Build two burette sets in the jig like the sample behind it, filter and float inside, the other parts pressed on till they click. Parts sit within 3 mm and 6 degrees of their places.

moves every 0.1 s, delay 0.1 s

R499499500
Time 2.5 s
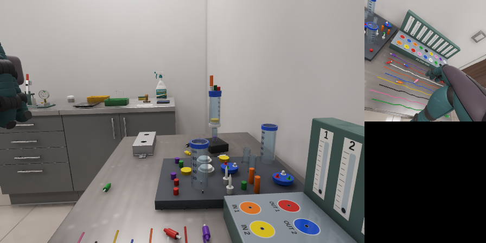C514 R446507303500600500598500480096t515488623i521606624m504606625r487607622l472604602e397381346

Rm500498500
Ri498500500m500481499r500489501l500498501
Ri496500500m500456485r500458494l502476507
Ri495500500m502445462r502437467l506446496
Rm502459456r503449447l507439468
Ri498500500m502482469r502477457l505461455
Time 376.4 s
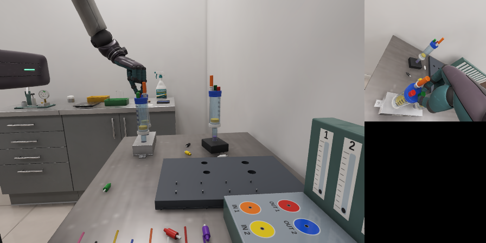C514 R461516457510599494595489471001t515535625i516558626m506544566r490541559l478540554e413397414

R506500491504500504500
R506500492504500503500
R504500494
R502500496501500501500
hold
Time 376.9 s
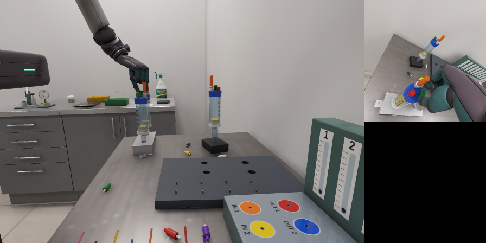C514 R463516455506600499595494471001t515535625i516558626m506544566r490541559l478540554e415395411

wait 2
Rt500504499i500496499
Rt501500500i500499500
Rt500498500i500502500
Rt500496500i500504500
Rt500492499i499509499m500500502r500500502l500500501
Rt500494499m500501503r500498503l500500502
Rt500497499i499504499m500501504r500498503l500500503
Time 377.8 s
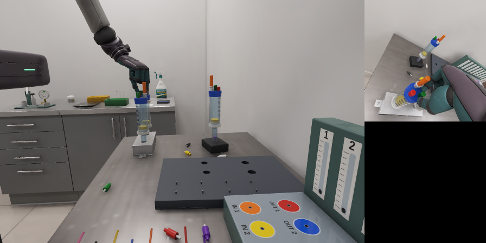C514 R463516455505600499596495471007t515530625i516562626m506544566r490541559l478540554e416395410

Rm500501504r500498503
R500497499t500501500i500499500m500500502r500500502l500500502
R500492499m500500502r500500502
R500487499m500500502l500500501e502494492
R499484499r500501502l501499502
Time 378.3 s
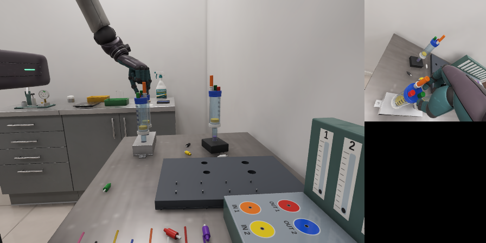C514 R463515455505600499596495471013t515528624i515566625m507545571r490539564l478540558e415394410

R499487499
R499491499m500499501
hold
Rm500499501
hold
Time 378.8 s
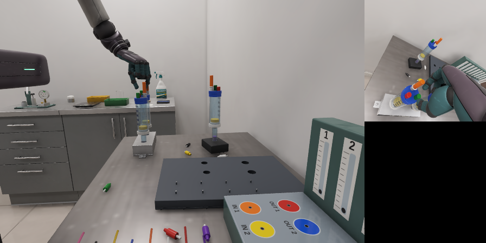C514 R463511455505600499596495471012t515528624i515566625m507544573r491540566l479539560e416392407

hold
R499493499
R499485499
R499473499
R500464497
R503458490
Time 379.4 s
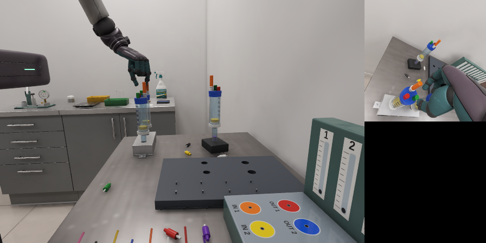C514 R463507455505600499596495471012t515528624i515566625m507543574r491540566l479539560e415390405

R505458483
R507463477
R507471475
R507481478
R506489482
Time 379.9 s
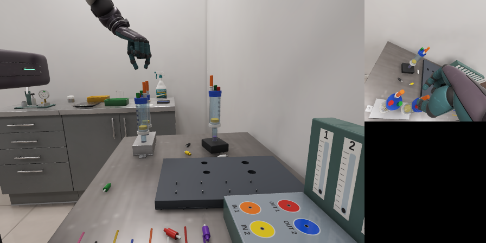C514 R465493450505600499596495471012t515528624i515566625m507543574r491540566l479539560e410382393

R504495488
hold
hold
R499499498
hold
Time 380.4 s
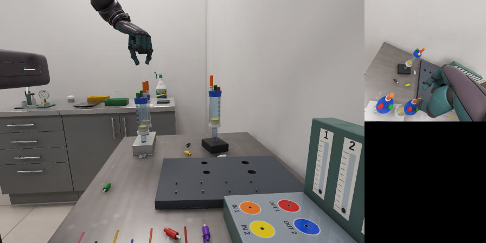C514 R468489444505600499596495471012t515528624i515566625m507543574r491540566l479539560e409381390

hold
hold
hold
hold
hold
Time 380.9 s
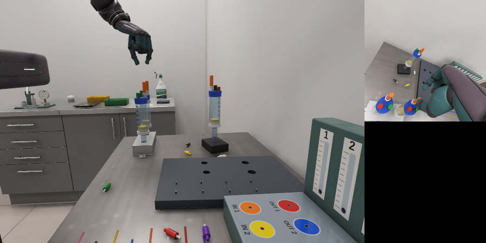C514 R467489444505600499596495471012t515528624i515566625m507543574r491540566l479539560e409380390

hold
hold
hold
hold
hold
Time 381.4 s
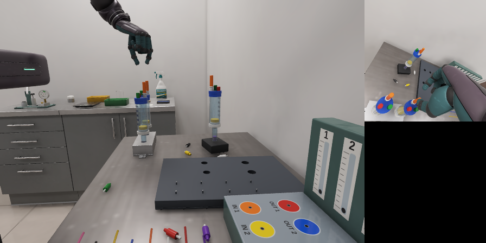C514 R467489444505600499596495471012t515528624i515566625m507543574r491540566l479539560e409380390

done
